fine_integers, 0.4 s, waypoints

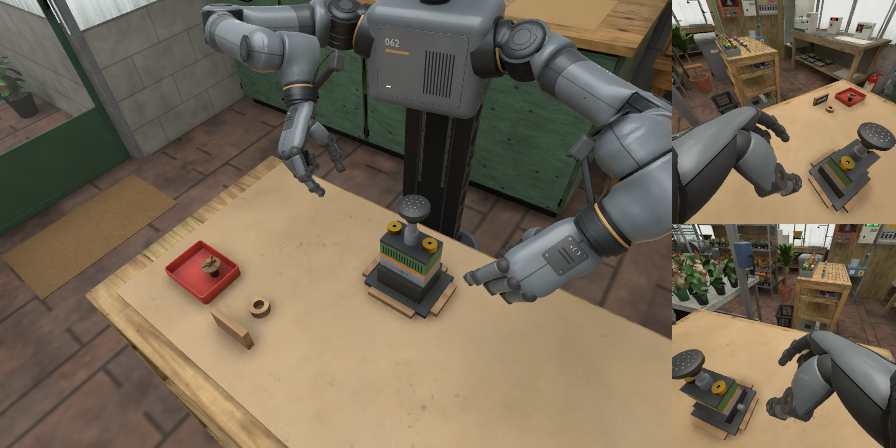R 548 -10 1085, 0 55 -84, 98 -15 -10, 33, tips 17 13 123, 27 80 125, 6 43 74, -13 40 66. L 627 304 1085, -29 -47 -84, -92 38 10, 33, tips 17 -12 123, 27 -80 125, 6 -44 75, -13 -40 67. Base. Camera 1035 326 1575, -58 -39 -72, -48 87 -8
54806,-1013,108528,-20403,-16938,-5077,3285,1673,1251,12332,2659,8033,12509,560,4338,7416,-1312,4027,6622,62659,30434,108544,14729,-21311,3118,3316,1661,-1230,12346,2655,-7980,12466,560,-4413,7455,-1310,-4020,6652,0,0,0

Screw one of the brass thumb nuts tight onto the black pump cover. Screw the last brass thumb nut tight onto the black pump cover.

54875,-1986,108955,-20316,-16996,-4992,3287,1697,1260,12335,2645,8034,12521,560,4359,7401,-1322,4040,6605,63197,31368,108964,14873,-21241,3161,3337,1664,-1262,12339,2697,-7968,12470,560,-4392,7383,-1316,-4021,6674,0,1,0
